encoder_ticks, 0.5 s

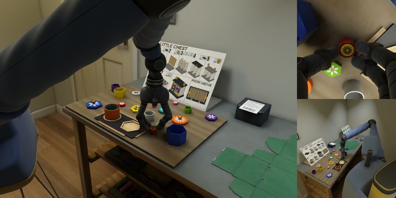R joints 132 32 -124 125 -62 23 23, 620 -130 47, 0 1 -100, -91 42 0, 23, tips 0 -24 176, 15 23 178, -15 20 177. Torso joints 429. Base. Camera 300 -876 545, 33 84 -42, 93 -36 2
3545,2408,639,3466,1344,2307,2315,23,0,-24,176,15,23,178,-15,20,177,429,0,0,2048

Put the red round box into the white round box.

3553,2389,664,3446,1332,2338,2350,7,0,-21,175,15,18,177,-15,18,177,429,0,0,2048
